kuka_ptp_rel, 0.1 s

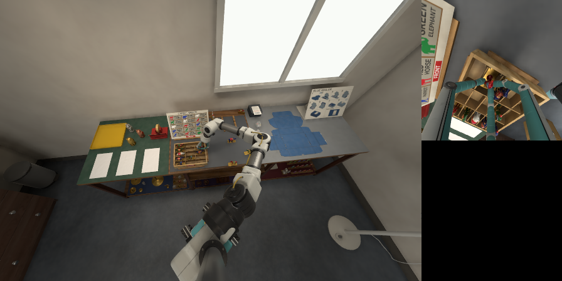R joints 47 72 -61 85 -88 63 42, 526 -397 66, 17 24 -95, -81 59 0, 12, tips 0 -23 202, 6 2 199, -7 1 200. Torso joints 390. Base. Head -44 58. Camera 42 -60 1140, 38 -36 -85, -69 -72 0

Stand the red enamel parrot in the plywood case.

GRIP(0.0)
